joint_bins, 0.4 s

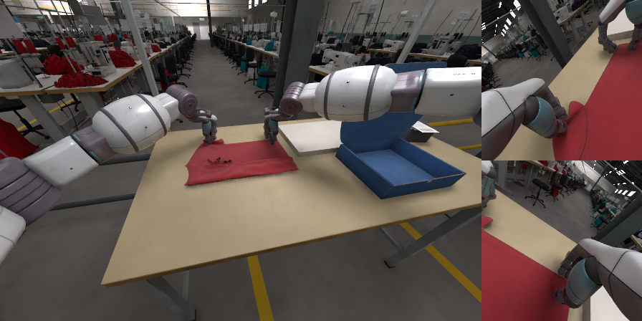R joints -39 130 63 92 71 -49 53, 891 -294 21, -1 0 -100, 100 0 -1, 33, tips 21 31 153, 30 85 154, 6 85 155. L joints 113 25 -73 77 64 -64 21, 931 -7 21, -1 0 -100, -86 51 1, 0, tips 19 -48 153, 30 -64 155, 5 -64 154. Torso joints 292. Base. Camera 257 -17 432, 76 -15 -63, -20 -98 0

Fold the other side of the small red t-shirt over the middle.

129 126 127 131 126 127 130 41 128 132 128 128 124 128 128 122 128 128 128 128 128 128 128 128 0 128 128 128 128 128 128 128 128 128 128 128 128 128
